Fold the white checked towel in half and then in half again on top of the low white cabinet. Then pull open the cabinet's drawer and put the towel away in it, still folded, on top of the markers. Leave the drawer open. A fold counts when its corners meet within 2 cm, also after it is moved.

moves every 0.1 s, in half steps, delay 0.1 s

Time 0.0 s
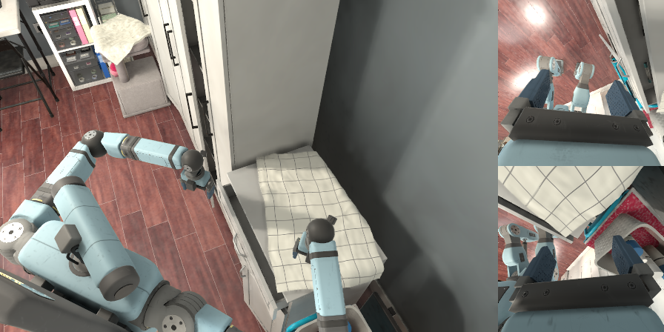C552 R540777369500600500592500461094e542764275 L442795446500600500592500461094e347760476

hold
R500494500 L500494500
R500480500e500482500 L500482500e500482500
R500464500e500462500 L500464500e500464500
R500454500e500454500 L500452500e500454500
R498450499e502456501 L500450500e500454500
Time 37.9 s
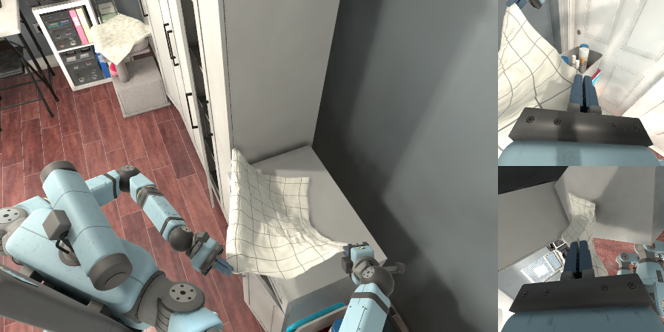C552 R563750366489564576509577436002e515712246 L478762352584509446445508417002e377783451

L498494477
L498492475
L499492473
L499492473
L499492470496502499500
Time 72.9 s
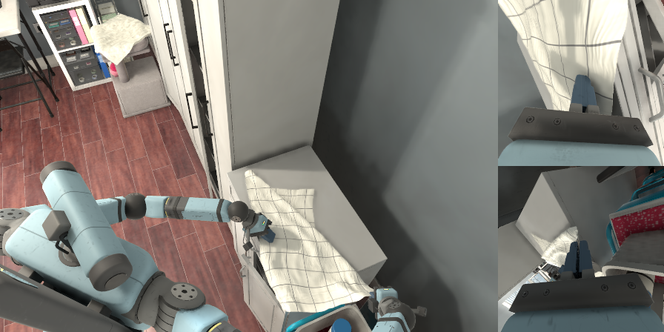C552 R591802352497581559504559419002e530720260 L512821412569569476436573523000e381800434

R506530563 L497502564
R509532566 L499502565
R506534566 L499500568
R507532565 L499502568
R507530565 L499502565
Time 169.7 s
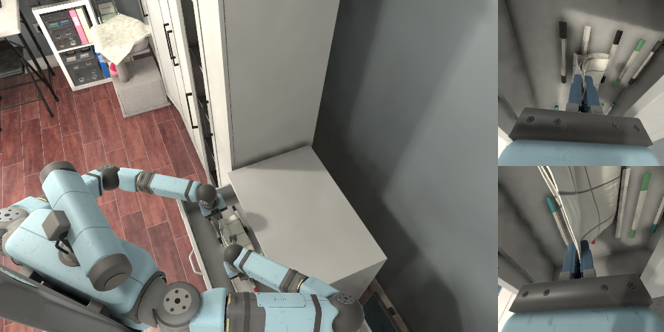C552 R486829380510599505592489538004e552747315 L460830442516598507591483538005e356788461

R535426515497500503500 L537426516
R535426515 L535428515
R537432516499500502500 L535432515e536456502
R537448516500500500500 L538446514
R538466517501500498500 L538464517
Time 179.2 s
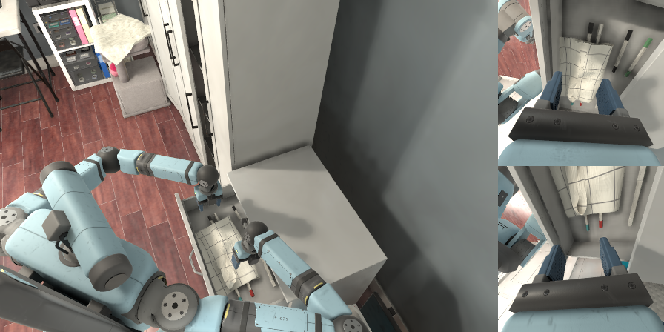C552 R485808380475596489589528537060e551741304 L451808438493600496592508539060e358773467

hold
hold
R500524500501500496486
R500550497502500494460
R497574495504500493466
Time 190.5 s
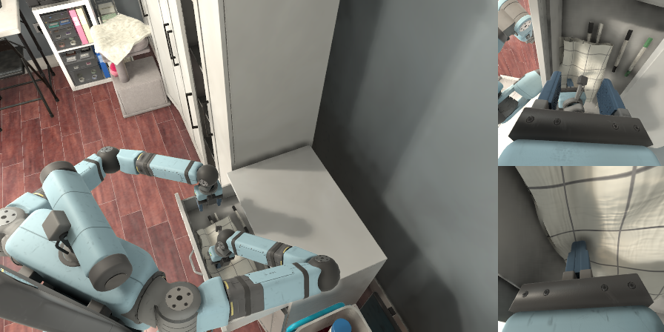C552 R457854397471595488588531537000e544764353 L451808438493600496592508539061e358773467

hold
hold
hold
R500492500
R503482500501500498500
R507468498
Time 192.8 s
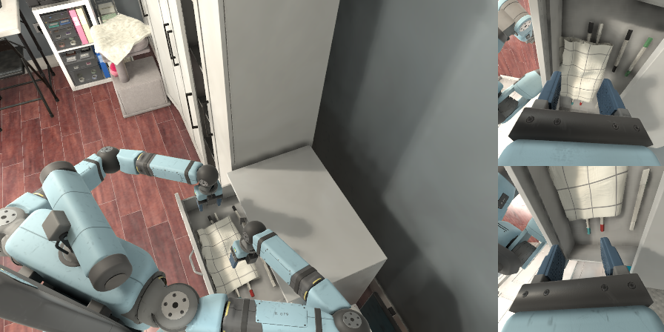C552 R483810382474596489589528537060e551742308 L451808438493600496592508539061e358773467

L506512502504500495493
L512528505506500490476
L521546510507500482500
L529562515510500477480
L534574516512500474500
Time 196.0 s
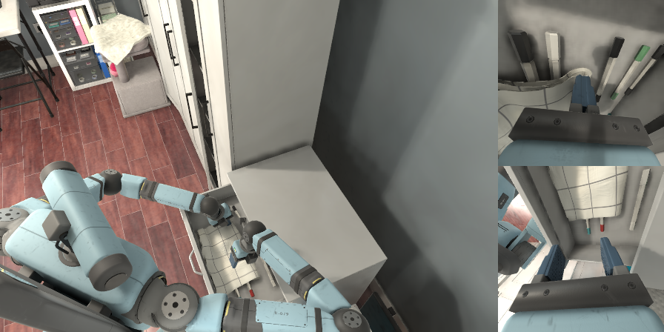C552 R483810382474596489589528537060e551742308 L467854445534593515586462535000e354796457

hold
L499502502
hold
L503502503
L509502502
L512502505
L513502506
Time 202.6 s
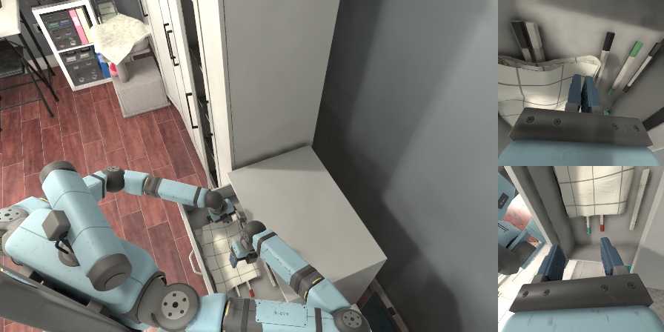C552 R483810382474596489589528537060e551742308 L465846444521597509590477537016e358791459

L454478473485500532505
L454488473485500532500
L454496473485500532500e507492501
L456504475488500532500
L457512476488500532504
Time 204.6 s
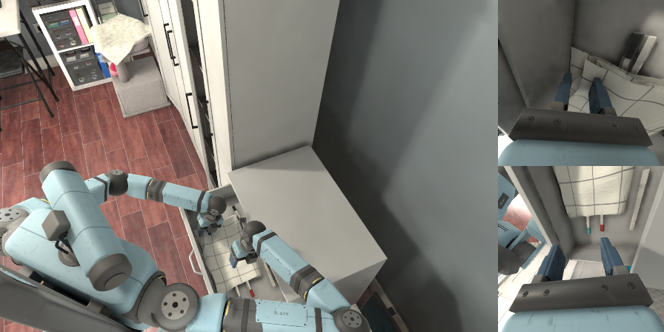C552 R483810382474596489589528537060e551741308 L442851431464592485585539536031e361794455

L500506500500500500491
hold
L500502500500500500493
L500504500
L500504500500500500495
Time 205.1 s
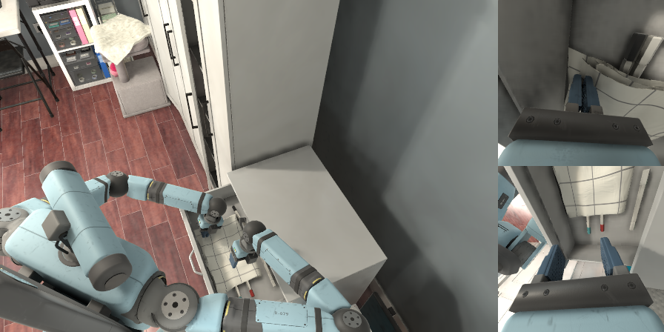C552 R483810382474596489589528537060e551742308 L441853430464592485585539535004e361795454

L500502500
hold
hold
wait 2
L496500499499500504500
L494500498498500509500e506494500
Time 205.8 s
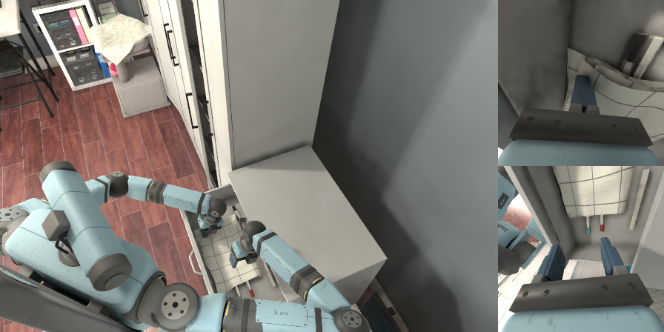C552 R483810382474596489589528537060e551742308 L441854430463592485585540535000e361795454

L491498498495500512500
L491494498494500513500e510484504
L496486499498500506500e509470514
L503476505501500496500e500472518
L506472511504500490500e493480518
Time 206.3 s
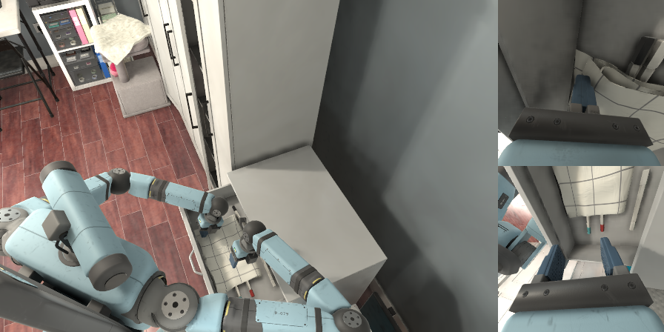C552 R483810382474596489589528537060e551742308 L440851430457589482582546534000e363790456

L512472513505500488500
L521476521507500482500
L529482528510500477500
L527486526510500477500
L521490521507500482500
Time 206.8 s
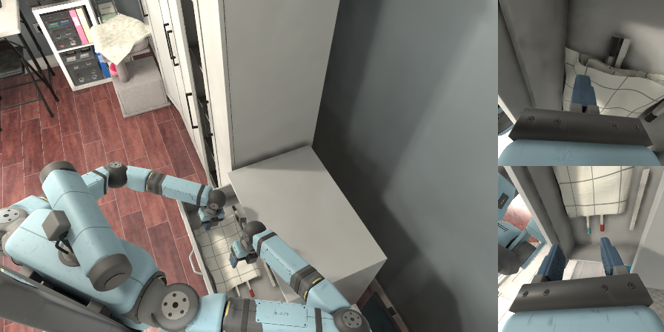C552 R483810382474596489589528537060e551742308 L446845436474596489588528537000e361786460

L512496510505500491500
hold
hold
hold
L498504511501500493511
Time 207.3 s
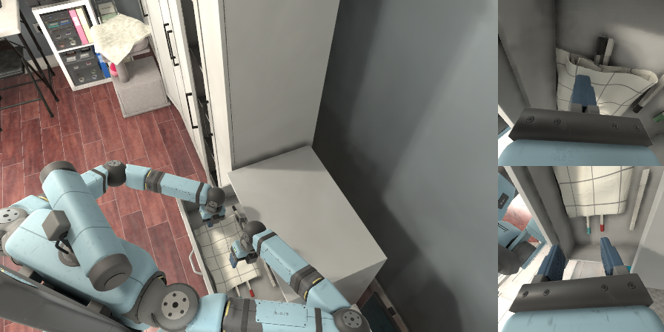C552 R483810382474596489589528537060e551742308 L447844438478597491589524538000e360786460

L499508526505500485532
L499512541508500478500
L499516550509500474540
L499520547508500478521e464502514
L499522531506500484500e474502509
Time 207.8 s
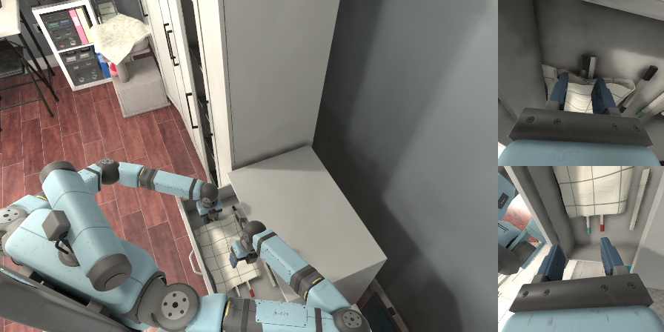C552 R483810382474596489589528537060e551742308 L447848448496600498592504538042e351787464

L500524516505500491500
L499526504
L502528501
L501528498
L500522500
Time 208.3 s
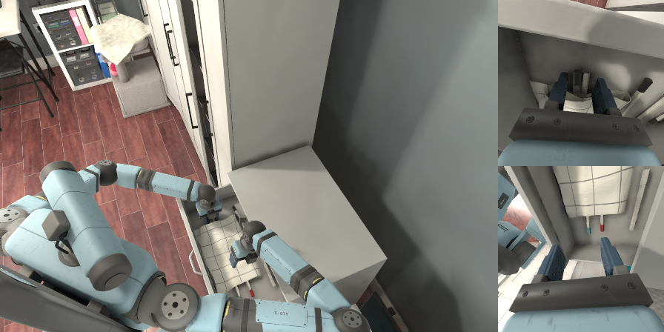C552 R483810382474596489589528537060e551742308 L447855450500600500592500538042e350790463

L500514500
L500506500
L500502500
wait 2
L500500500500500500497
L502500501
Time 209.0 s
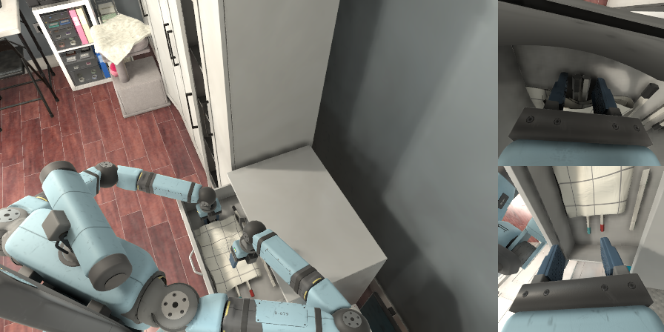C552 R483810382474596489589528537060e551742308 L447857450500600500592500538042e350790462

L504500501
L504498501500498500491
L507498504
L512500505
L516500506
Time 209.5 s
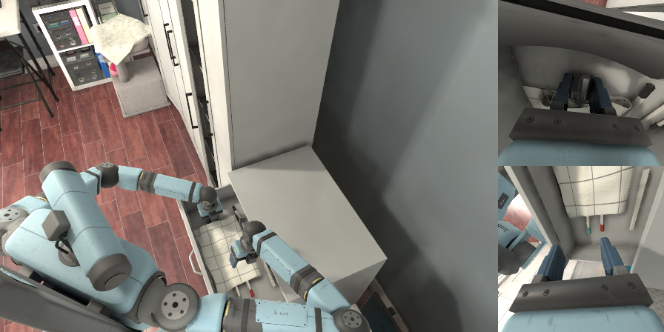C552 R483810382474596489589528537060e551742308 L449857451500600500592500539032e352790462

L518500507
L516500509
L518500507
L518500507
L518500507
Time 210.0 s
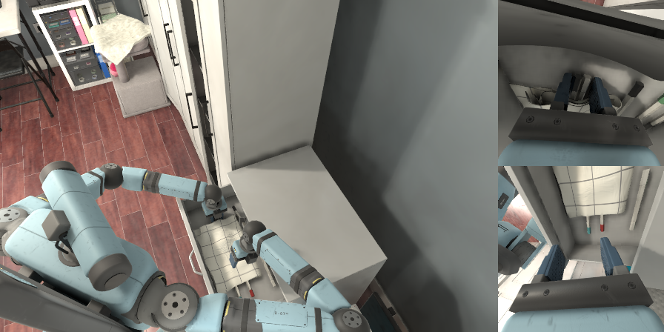C552 R483810382474596489589528537060e551742308 L454857453500600500592500539032e356790460

L518500507
L518500507500500500504
L513498506
L507496504500500500508
L503494500
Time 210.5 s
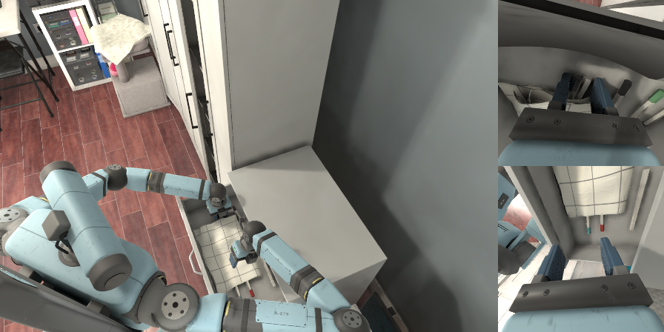C552 R483810382474596489589528537060e551742308 L458857455500600500592500539040e360789458

L498488499e496490507
L498476499e494484510
L498466499e495482512
L497464497
L495464490
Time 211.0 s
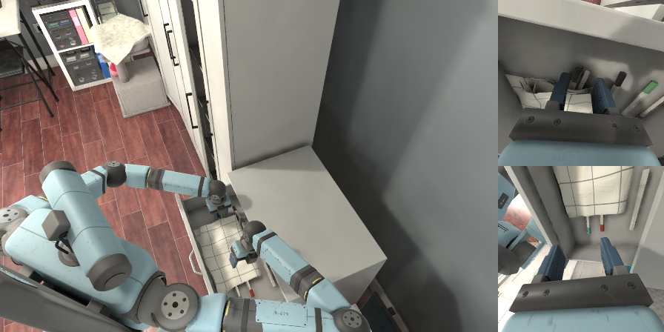C552 R483810382474596489589528537060e551742308 L457850454500600500592500539040e359786461

L488470474
L479480458
L474486448
L473488445e481502507
L478490455e488500505
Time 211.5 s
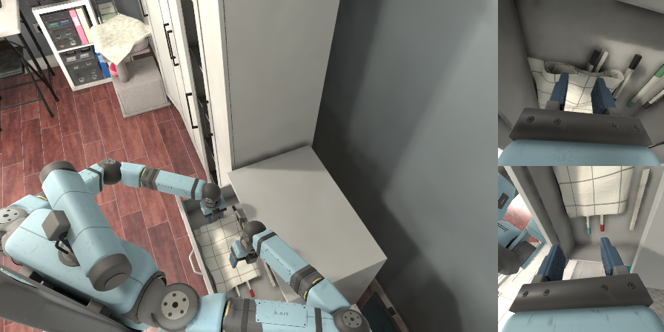C552 R483810382474596489589528537060e551742308 L452844443500600500592500539040e354786463

L485492468e492500503
L492496482
hold
hold
hold
L494504500499500502504
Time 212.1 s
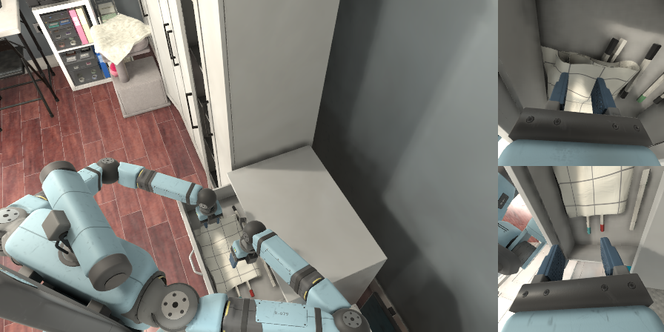C552 R483810382474596489589528537060e551742308 L450843439500600500592500539040e353786464

L490510499496502505511
L484514500495502509500
L480516499495500512508
L477516499495500512500
L479518497496500510500
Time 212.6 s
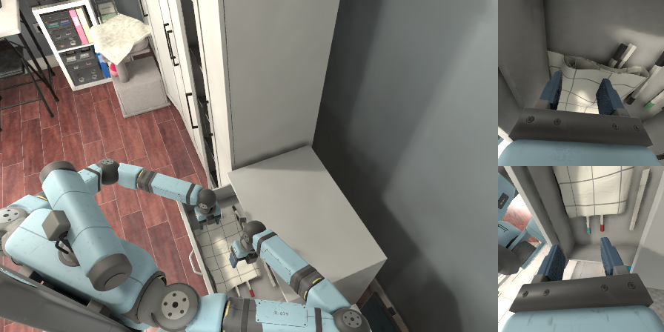C552 R483810382474596489589528537060e551742308 L446846438493600496592508538058e352787463

L486520498498500509500
L493524499
L496526499499500502500
L497526500499500502497
L502520501
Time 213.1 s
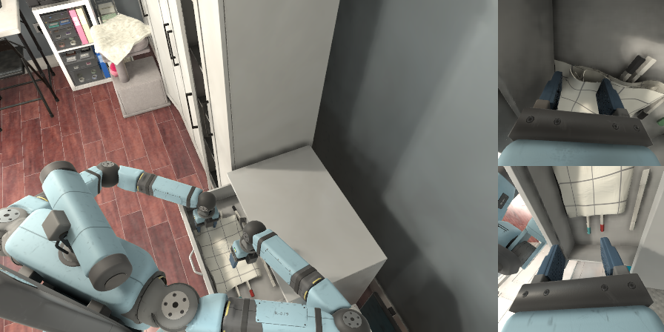C552 R483810382474596489589528537060e551742308 L443852438487599494591514538058e352790462

L503514500
L500508500
hold
hold
L500500500500500500492
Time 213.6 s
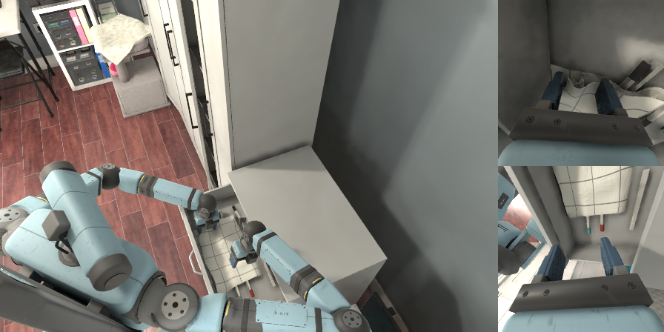C552 R483810382474596489589528537060e551742308 L443855438487599494591514538055e352791461

hold
L502500501
hold
L501500498500500500492
hold
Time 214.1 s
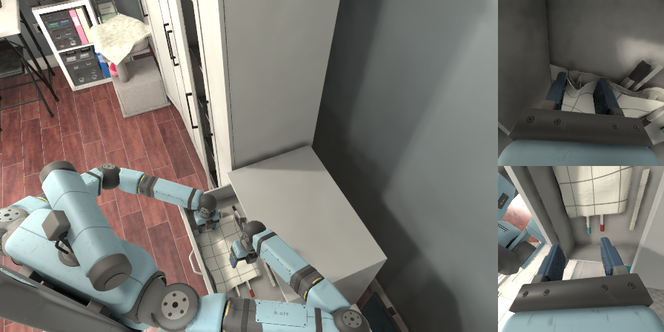C552 R483810382474596489589528537060e551742308 L443855438487599494591514538039e352791461

L502500501
hold
L500500500500500500492
L500500500
hold
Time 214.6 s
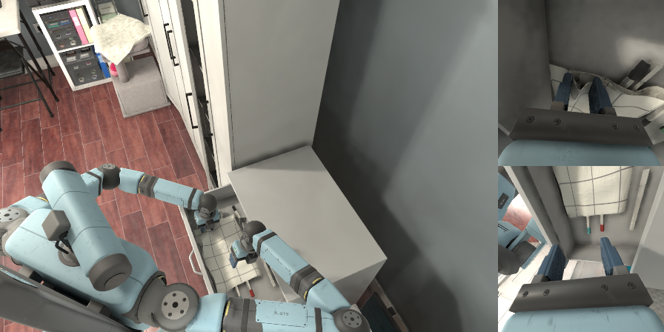C552 R483810382474596489589528537060e551742308 L443855438487599494591514538031e353791461

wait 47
L502500501500500500491
hold
L503500500
hold
hold
hold
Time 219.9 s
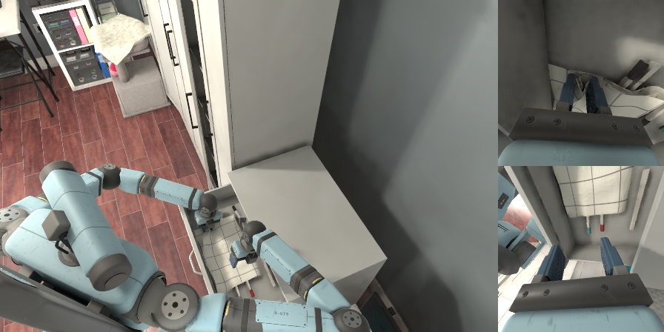C552 R483810382474596489589528537060e551742308 L444855438487599494591514538022e353791461

L500500500500500500496
hold
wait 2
L500498500
L501494498500500500497
L501490498501500498496e503490505
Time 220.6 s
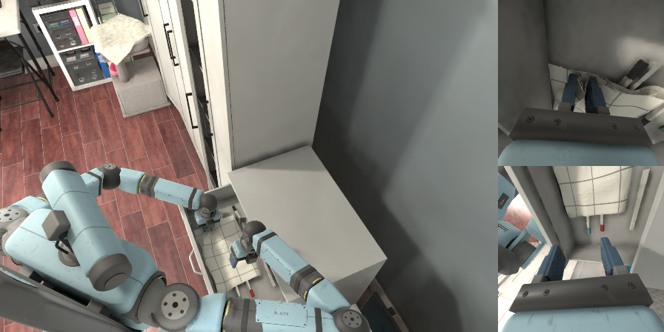C552 R483810382474596489589528537060e551742308 L444854438487599494591514538015e353791461

L501490498503500500497
L501492498
hold
L500498500
L500498500500500500496
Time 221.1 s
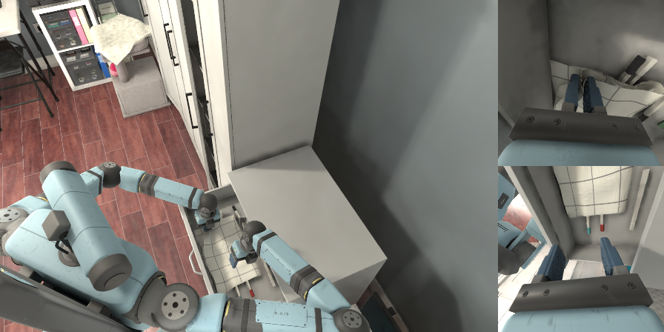C552 R483810382474596489589528537060e551742308 L444852438487599495591514538012e354789462

hold
L500500500500500500495
hold
hold
hold
L500500500
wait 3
L500496500
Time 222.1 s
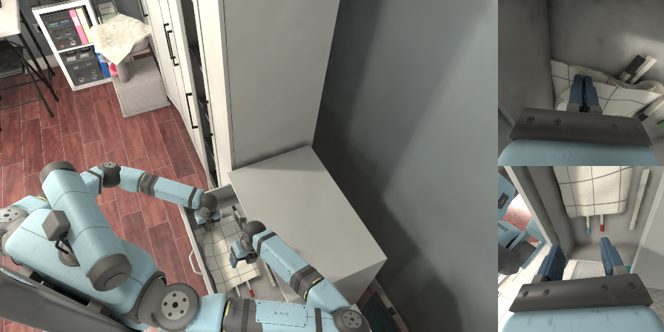C552 R483810382474596489589528537060e551742308 L444852438487599495591514538003e354789462

L498490499
L497484497
L496480499497500500500
L497478500
L497478500
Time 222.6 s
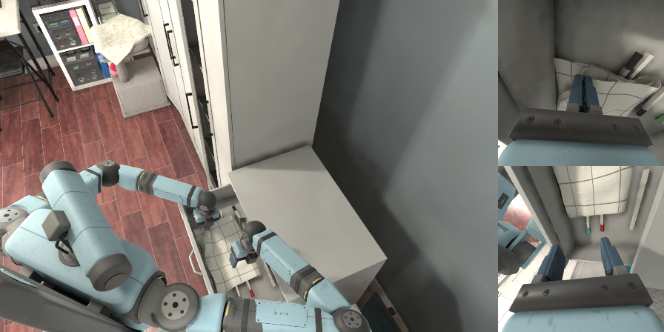C552 R483810382474596489589528537060e551742308 L443848438487599494591514538003e353788462

L496482499
L498488499
L500494500
hold
hold
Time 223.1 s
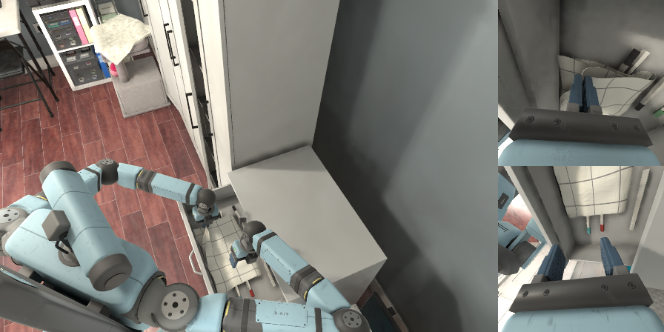C552 R483810382474596489589528537060e551742308 L443845437487599494591514538003e352787463

L500500500498500506500
L499502502494500513500
L499504502493500520500
L497504500491500526500
L497502500489500528500
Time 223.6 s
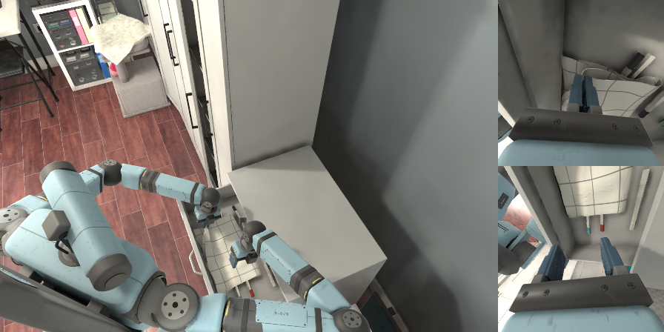C552 R483810382474596489589528537060e551742308 L443845438476597490589526537003e355787462

L499502502489500528500
L499502502492500522500
L499502502494500516500
hold
hold
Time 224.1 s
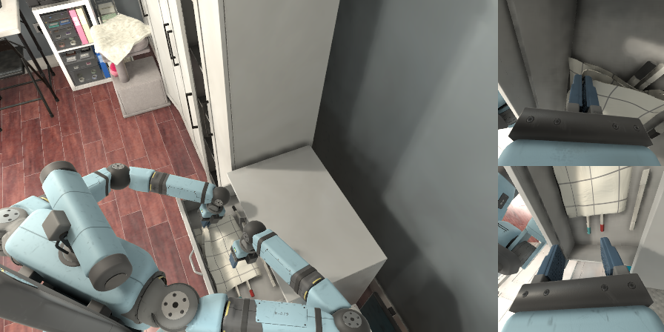C552 R483810382474596489589528537060e551742308 L442846438457588482582547534003e364787458

L500500500499500502500
hold
L500500500500500500500
L500500500500500500527e500492503
L500500500500500500500
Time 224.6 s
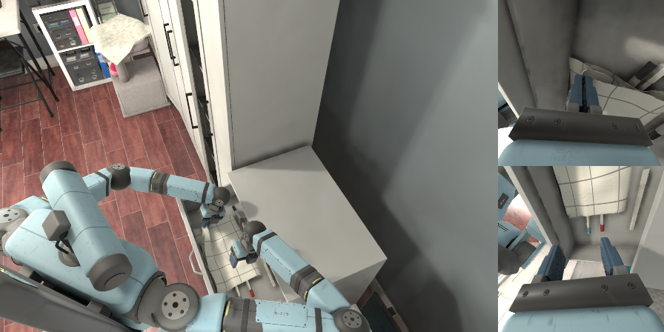C552 R483810382474596489589528537060e551742308 L442846438456588482581547534007e365786458

hold
hold
hold
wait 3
L498492499501500498503
L498484499502500494509
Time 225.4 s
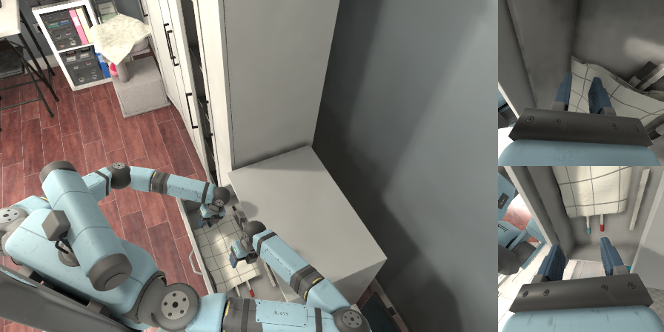C552 R483810382474596489589528537060e551742308 L442845438457588482582547534030e364786458

L500478500504500490500
L503474500506500487510
L510478504509500481500
L519484506509500474500
L523488507512500471500
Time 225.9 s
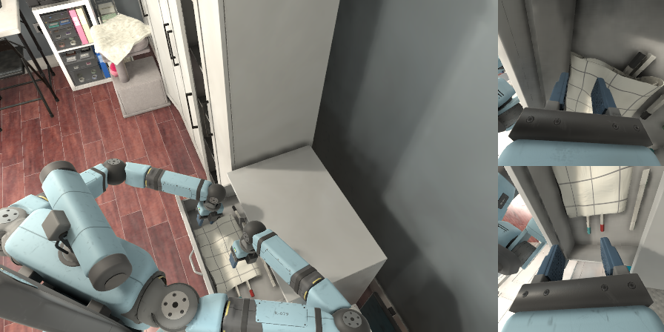C552 R483810382474596489589528537060e551742308 L444840438472595488588530537040e359784462

L525490508513500469500
L522492506509500474500
L516494503507500482500
L509498502505500491500
hold
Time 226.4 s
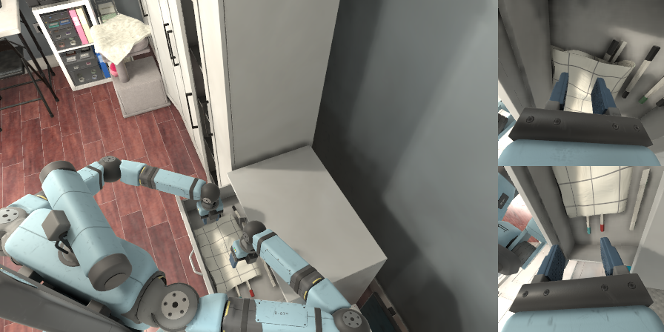C552 R483810382474596489589528537060e551741308 L449838440492600497592509538040e356783464

hold
L499488502500500500503
L499472504500500500507
L498448506e498470514
L496430507500500500506e496464517
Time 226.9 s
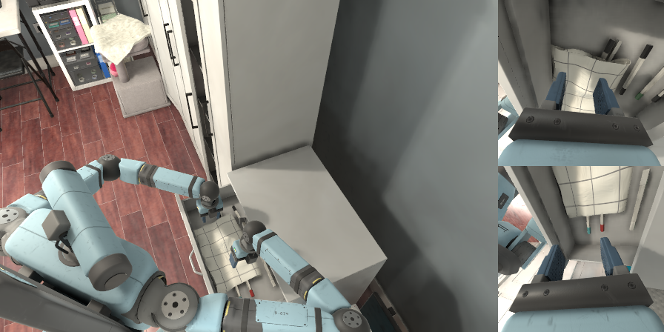C552 R483810382474596489589528537060e551742308 L449831440492600497592509538047e355780465

L498418509e496460517
L496416507500500500505e497460516
L496418507e498462514
L496426507e497464513
L498444506
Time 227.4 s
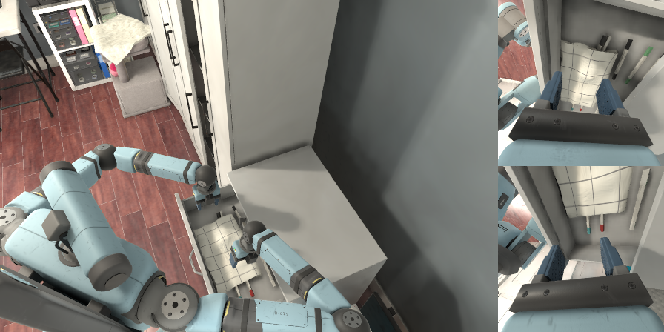C552 R483810382474596489589528537060e551742308 L448809443492600497592508538058e355769470

L499464504
L500482503
L500494503498500499503
hold
hold
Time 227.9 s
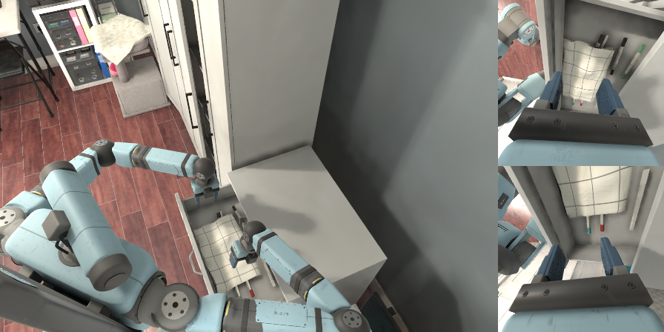C552 R483810382474596489589528537060e551742308 L448804443493600496592508538061e355767470

hold
hold
hold
hold
hold
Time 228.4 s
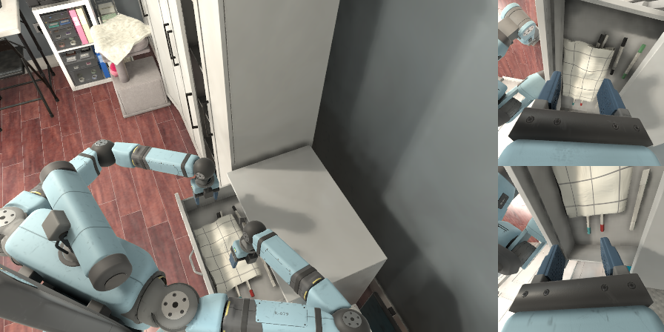C552 R483810382474596489589528537060e551742308 L448804443493600497592508538061e355767470

hold
hold
hold
hold
hold
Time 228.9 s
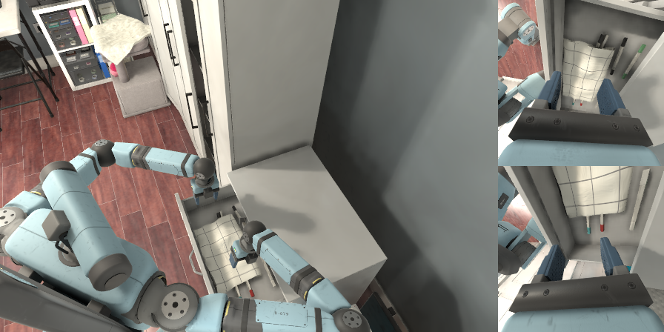C552 R483810382474596489589528537060e551742308 L448804443493600497592508538061e355767470

done
